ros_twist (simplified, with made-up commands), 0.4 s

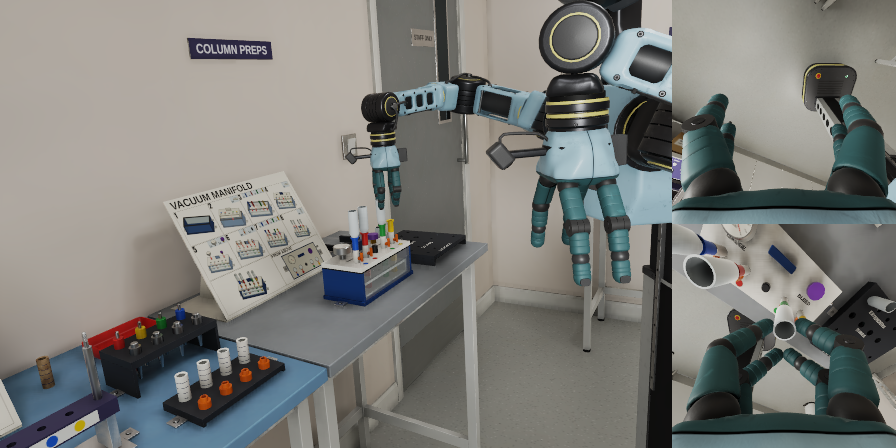R 466 -249 203, -1 -1 -100, 10 -100 1, 20, tips 19 -17 131, 19 19 131, -19 7 129, -19 -9 129. L 291 418 265, 0 0 -100, 0 -100 0, 112, tips 19 66 131, 19 -66 131, -19 -66 131, -19 66 131. Base. Camera 510 972 451, 7 -97 -23, -99 -5 -9

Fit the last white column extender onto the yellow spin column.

right_twist: {linear: {x: 0.000, y: 0.001, z: 0.003}, angular: {x: 0.00, y: 0.00, z: 0.00}}
right_gripper: {position: 0.029}
right_thumb: {thumb_x: 0.000, thumb_y: -0.009, thumb_z: 0.003}
right_index: {index_x: 0.000, index_y: 0.006, index_z: 0.000}
right_middle: {middle_x: 0.000, middle_y: 0.035, middle_z: 0.006}
right_ring: {ring_x: 0.000, ring_y: -0.026, ring_z: 0.004}
left_twist: {linear: {x: 0.000, y: 0.000, z: 0.000}, angular: {x: 0.00, y: 0.00, z: 0.00}}
left_gripper: {position: 0.112}
left_thumb: {thumb_x: 0.000, thumb_y: 0.000, thumb_z: 0.000}
left_index: {index_x: 0.000, index_y: 0.000, index_z: 0.000}
left_middle: {middle_x: 0.000, middle_y: 0.000, middle_z: 0.000}
left_ring: {ring_x: 0.000, ring_y: 0.000, ring_z: 0.000}
cmd_vel: {linear: {x: 0.000, y: 0.000}, angular: {z: 0.000}}
